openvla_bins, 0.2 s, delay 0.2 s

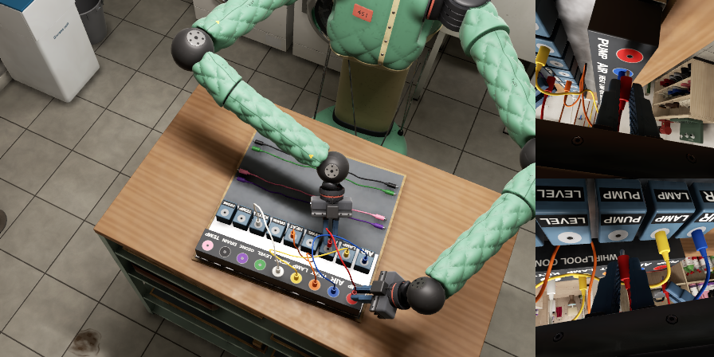R 174 172 1562, -1 97 26, 100 2 -2, 12. L 237 305 1468, -66 14 74, -36 80 -47, 12. Base. Camera 1541, -1 -50 -86

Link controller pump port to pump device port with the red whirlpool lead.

128 128 128 128 128 128 0 128 128 128 128 128 128 0 128 128 128
